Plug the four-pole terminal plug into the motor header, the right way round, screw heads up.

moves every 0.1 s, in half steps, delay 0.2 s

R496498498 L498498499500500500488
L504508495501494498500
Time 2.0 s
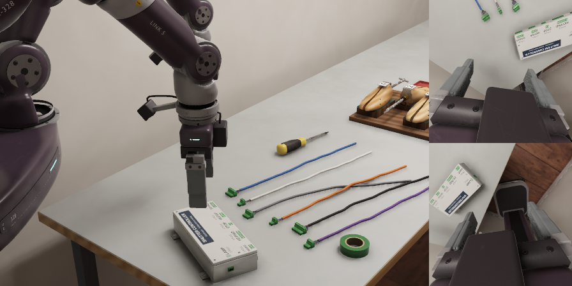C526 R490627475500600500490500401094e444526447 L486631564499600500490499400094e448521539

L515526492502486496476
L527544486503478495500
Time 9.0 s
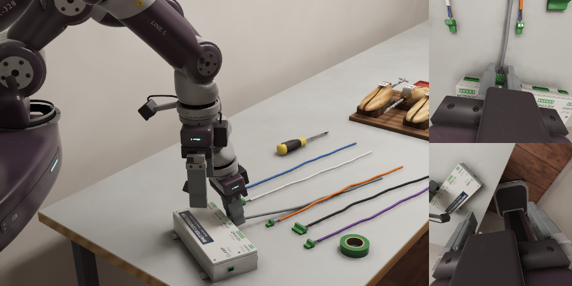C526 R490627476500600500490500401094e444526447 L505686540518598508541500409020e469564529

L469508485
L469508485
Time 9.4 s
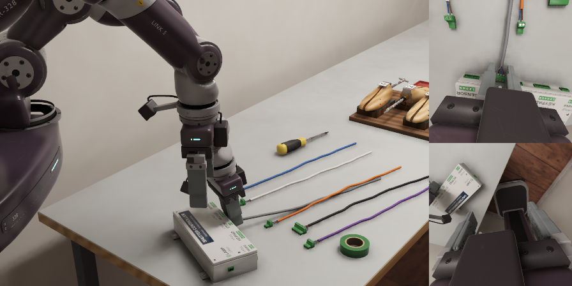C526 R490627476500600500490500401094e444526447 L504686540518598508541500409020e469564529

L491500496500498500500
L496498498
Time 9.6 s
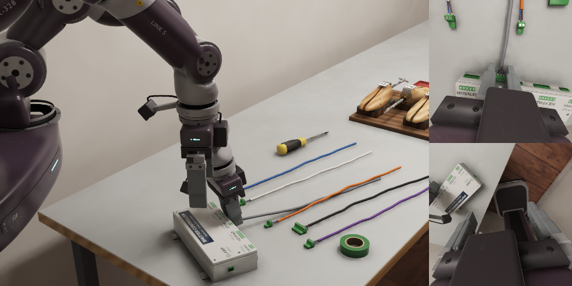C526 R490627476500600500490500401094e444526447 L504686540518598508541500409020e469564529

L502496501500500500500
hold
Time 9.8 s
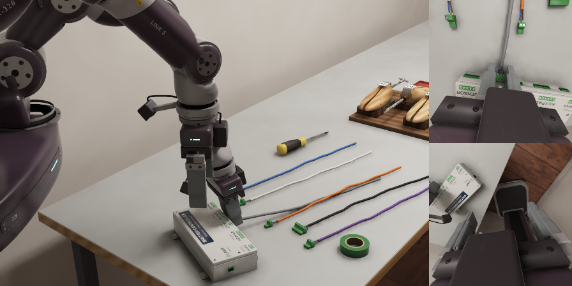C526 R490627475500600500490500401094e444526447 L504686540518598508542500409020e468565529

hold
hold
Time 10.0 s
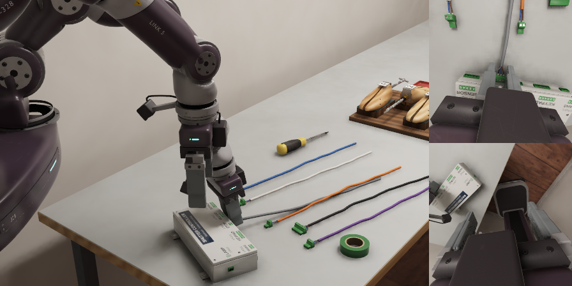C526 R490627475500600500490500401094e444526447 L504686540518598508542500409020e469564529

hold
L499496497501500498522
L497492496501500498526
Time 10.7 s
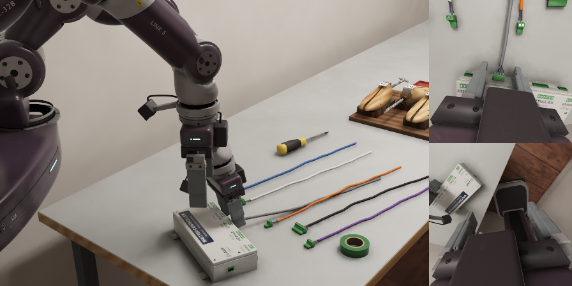C526 R490627476500600500490500401094e444526447 L504683539518598508542500409060e468561528

L489426495
L486428491499500502514
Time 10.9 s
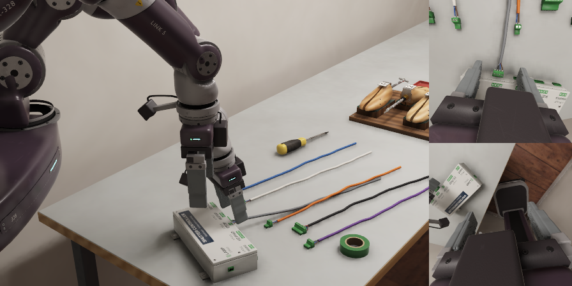C526 R490627475500600500490500401094e444526447 L504677539519598508542500409078e466554528

L485436490
L486450493
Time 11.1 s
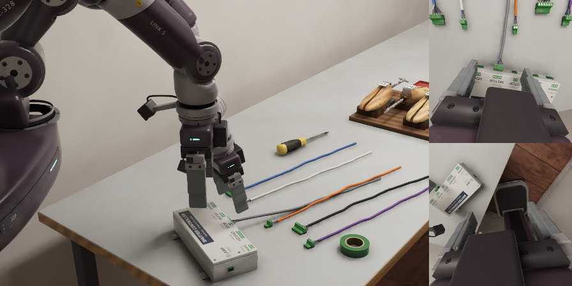C526 R490627475500600500490500401094e444526447 L503669539519598509542500409093e465546527

L487466494
L491480496
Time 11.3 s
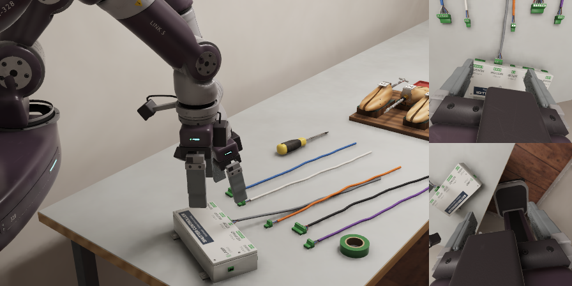C526 R490627475500600500490500401094e444526447 L501662538518598508542500409094e463540527

L495490496
hold
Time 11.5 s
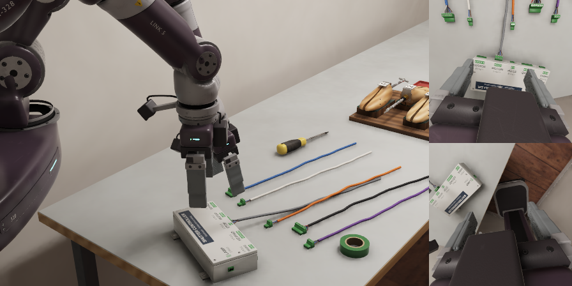C526 R490627475500600500490500401094e444526447 L500659538518598508542500409094e463538526

L496498498
hold
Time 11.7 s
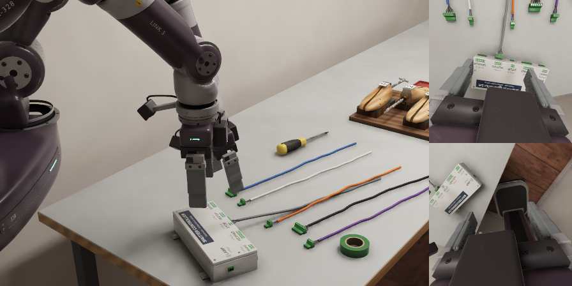C526 R490627475500600500490500401094e444526447 L500658538518598508542500409094e463538526

hold
hold
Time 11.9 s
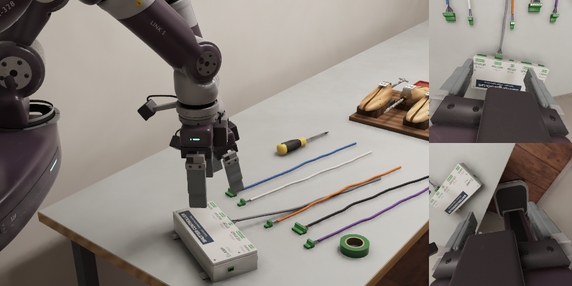C526 R490627475500600500490500401094e444526447 L500658538518598508542500409094e463538526

hold
hold
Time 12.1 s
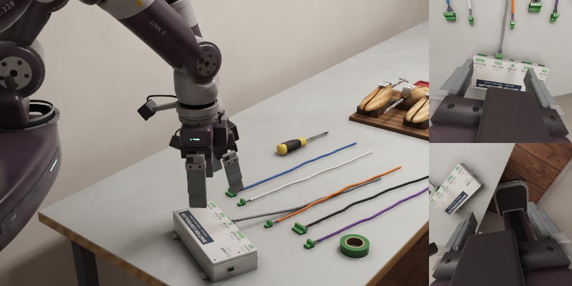C526 R490627475500600500490500401094e444526447 L500658538518598508542500409094e463538526

hold
hold
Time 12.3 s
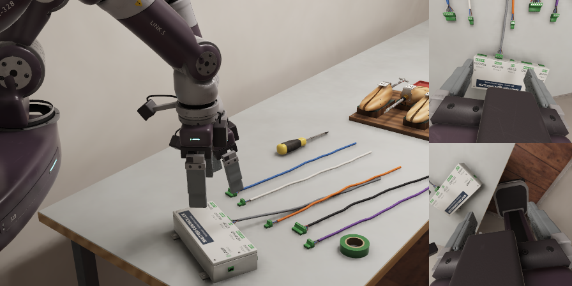C526 R490627475500600500490500401094e444526447 L500658538518598508542500409094e463538526

hold
hold
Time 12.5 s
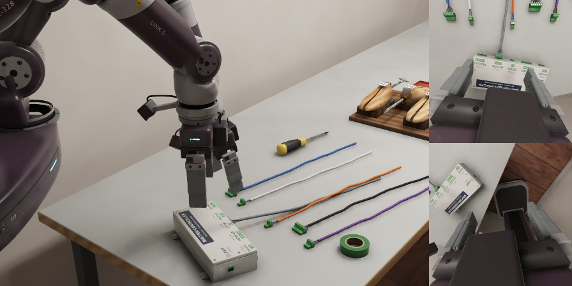C526 R490627475500600500490500401094e444526447 L500658538518598508542500409094e463538526

done
